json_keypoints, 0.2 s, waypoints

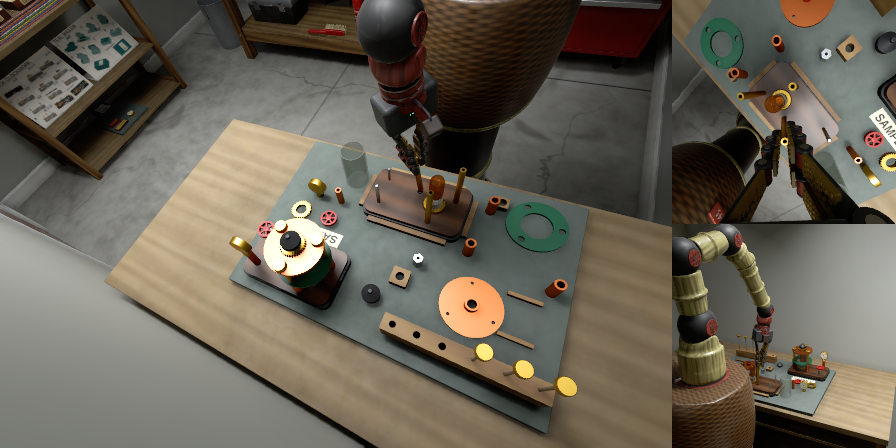R 423 155 165, -14 5 -99, 94 -29 -15, 8. Base. Camera 753 421 668, -22 -47 -85, -72 67 -19
{"arm": {"points": [439.9, 149.4, 283.9, 409.4, 159.1, 167.4, 436.0, 150.9, 163.1]}, "base": [0.0, 0.0, 0.000]}

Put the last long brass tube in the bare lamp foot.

{"arm": {"points": [439.4, 149.1, 279.1, 412.8, 157.7, 162.0, 431.6, 151.8, 159.0]}}
